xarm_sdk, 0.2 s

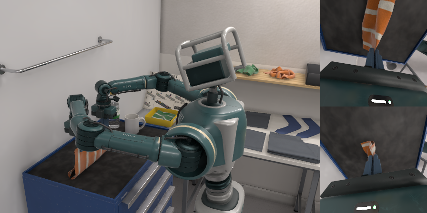R 551 -100 290, 0 0 -100, -100 0 0, 2. L 552 95 290, -1 0 -100, -100 0 1, 2. Base. Camera -203 1090 973, 34 -86 -37, -93 -38 2
right.set_servo_cartesian([551.4, -100.5, 289.7, 179.8, 0.1, -90.1])
right.set_gripper_position(19)
left.set_servo_cartesian([551.7, 95.3, 289.7, 179.5, 0.1, -90.1])
left.set_gripper_position(19)
base.move(0.0, 0.0, 0.0)

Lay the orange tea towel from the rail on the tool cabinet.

right.set_servo_cartesian([535.3, -100.6, 276.7, 179.6, 0.1, -90.1])
right.set_gripper_position(41)
left.set_servo_cartesian([535.6, 95.2, 277.7, 179.4, 0.1, -90.1])
left.set_gripper_position(41)
